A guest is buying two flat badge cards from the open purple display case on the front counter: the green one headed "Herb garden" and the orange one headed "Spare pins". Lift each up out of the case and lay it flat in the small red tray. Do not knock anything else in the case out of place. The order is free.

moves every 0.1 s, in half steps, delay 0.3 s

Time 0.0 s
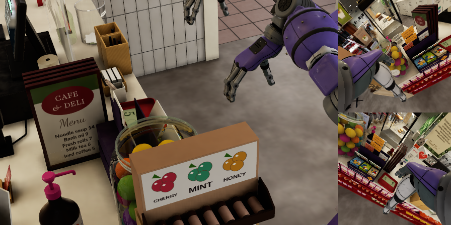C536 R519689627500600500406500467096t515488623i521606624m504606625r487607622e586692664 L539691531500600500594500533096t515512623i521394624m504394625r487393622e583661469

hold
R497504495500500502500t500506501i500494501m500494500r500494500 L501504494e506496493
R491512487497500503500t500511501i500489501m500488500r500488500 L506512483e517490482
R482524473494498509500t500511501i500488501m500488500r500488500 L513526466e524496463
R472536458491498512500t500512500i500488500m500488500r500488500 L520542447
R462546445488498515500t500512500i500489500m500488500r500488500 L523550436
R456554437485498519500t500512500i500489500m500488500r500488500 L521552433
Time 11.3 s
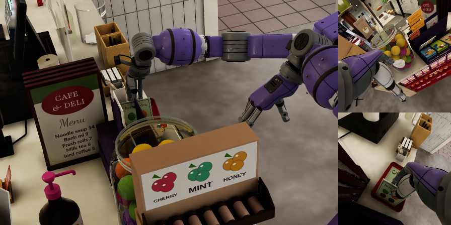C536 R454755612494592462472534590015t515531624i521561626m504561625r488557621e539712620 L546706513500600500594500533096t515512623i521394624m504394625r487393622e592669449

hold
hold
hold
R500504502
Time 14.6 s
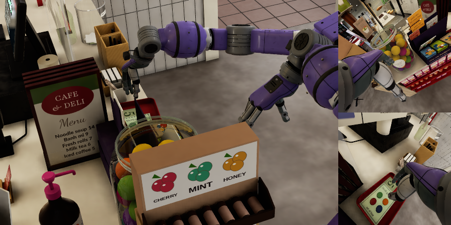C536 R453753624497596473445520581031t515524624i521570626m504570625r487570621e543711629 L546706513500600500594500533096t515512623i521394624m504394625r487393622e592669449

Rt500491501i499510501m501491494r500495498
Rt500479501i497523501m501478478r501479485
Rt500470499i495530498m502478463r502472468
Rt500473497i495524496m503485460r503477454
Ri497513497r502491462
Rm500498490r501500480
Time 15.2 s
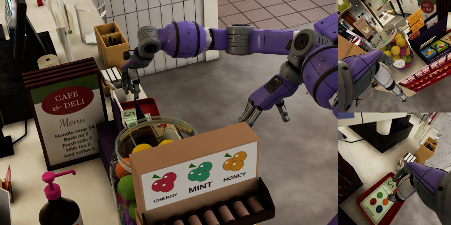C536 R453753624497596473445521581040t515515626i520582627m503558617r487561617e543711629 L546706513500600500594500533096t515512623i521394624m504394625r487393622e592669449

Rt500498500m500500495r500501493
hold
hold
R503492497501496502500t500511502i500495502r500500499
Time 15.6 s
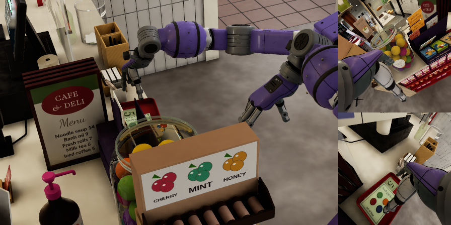C536 R453753624497596473445521581071t515488623i515606624m506543578r490540568e543711628 L546706513500600500594500533096t515512623i521394624m504394625r487393622e592669449

R504482493503490505500i500489502
R509468488506482510500t500511500i500489501
R513456481507476514500t500510500i500488500
R516444477510472517500t500510500i500489500
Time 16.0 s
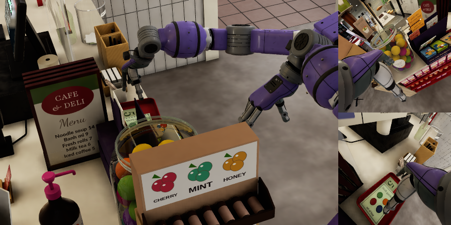C536 R453752624496596473444520580069t515490624i515605624m506544574r490540566e543711629 L546706513500600500594500533096t515512623i521394624m504394625r487393622e592669449

R517442475510470517500t500512500i500488500
R517440475510468517500t500511500i500488500
R517442475510466517500t500510500i500489500
R517440475512468518500t500509500i500488500
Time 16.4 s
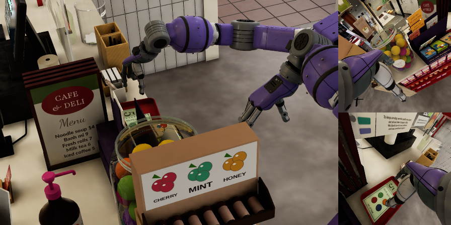C536 R455744621491597478431510571046t515505625i515589625m506544574r490540566e548711636 L546706513500600500594500533096t515512623i521394624m504394625r487393622e592669449

R519442476510468517500t500509500i500488500
R517442473510468517500t500509500i500488500
R518444471510468517500t500510500i500494500e523482524
R517452459510468517500t500501499
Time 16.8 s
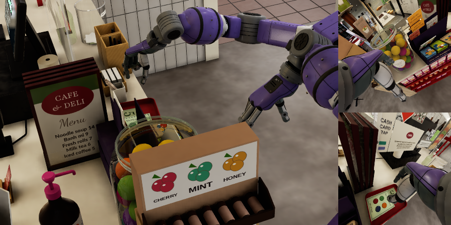C536 R459732616483597483416495554026t515518625i515574626m506544574r490540566e553709643 L546706513500600500594500533096t515512623i521394624m504394625r487393622e592669449

R517464442510470517500t500505498i500493498m500500499r500500499
R516480420509472515500t500502500i500498500m499500500r499500500
R516494405509474515500m499500500r500500501
R515502394509474515500t500502501m500500501r500500501
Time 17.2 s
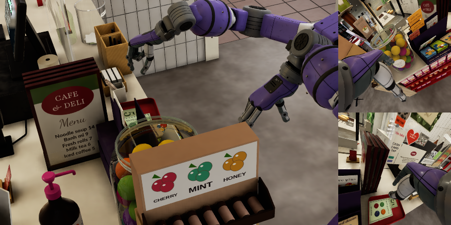C536 R462720610475596486407480532011t515528625i516564626m506544574r490540566e557706647 L546706513500600500594500533096t515512623i521394624m504394625r487393622e592669449

R515504392509474515500t500502499i500498499m501500500
R514506388509474513500t500502500i500501500e473512468
R514506388509474515500e470510463
R514504388509474515500
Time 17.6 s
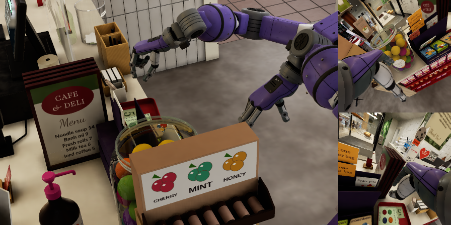C536 R465718591467593487406468513008t515530625i516561626m506544574r490540566e555707645 L546706513500600500594500533096t515512623i521394624m504394625r487393622e592669449

R515506392509474515500
R513508402507476512500
R510514414507478512500
R504518429506482510500
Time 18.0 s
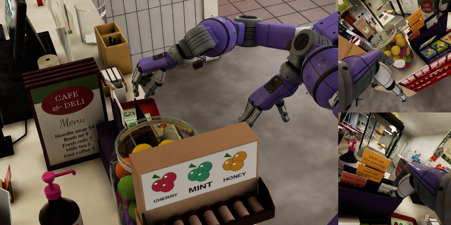C536 R468719568460591486409459493006t515532624i516562625m507544574r490540566e549710637 L546706513500600500594500533096t515512623i521394624m504394625r487393622e592669449

R500518442504484509500
R499514465503490505500e492504483
R500510477501494502500
R499504489501496502500
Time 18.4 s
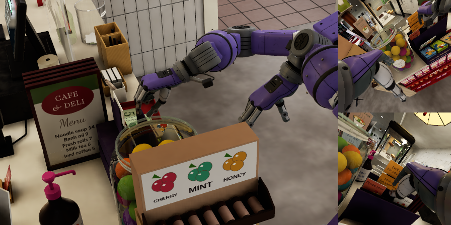C536 R470721550455588484415452477006t515532624i516562626m507544574r490540566e544714629 L546706513500600500594500533096t515512623i521394624m504394625r487393622e592669449

hold
hold
hold
R500500500
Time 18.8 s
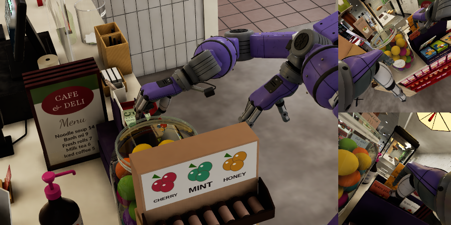C536 R470723544453587483418450471006t515532624i516562626m507544574r490540566e542715626 L546706513500600500594500533096t515512623i521394624m504394625r487393622e592669449

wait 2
R493510486
R486520474
R483524471
R483522477
